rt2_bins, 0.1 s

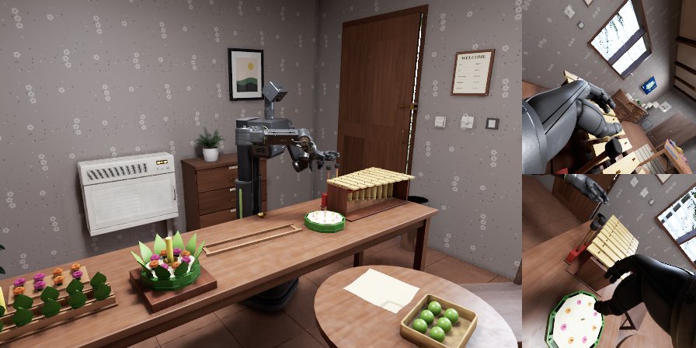R 471 -300 1073, 1 1 -100, 47 88 2, 42, tips 13 12 105, 20 67 105, 6 67 105, -8 34 55, -18 33 50. L 474 55 1076, 78 -62 0, -62 -78 -2, 26, tips 13 -20 105, 20 -59 105, 6 -58 105, -9 -34 55, -18 -33 50. Base. Camera 1011 -1931 1488, -45 85 -25, 88 47 -1

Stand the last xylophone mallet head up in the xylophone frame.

0 128 128 128 128 128 128 124 128 128 128 128 128 128 128 128 128 128 128 128 128 128 128 128 128 130 128 128 128 172 128 128 128 128 128 128 128 128 128 128 128 128 128 128 128 128 128 128
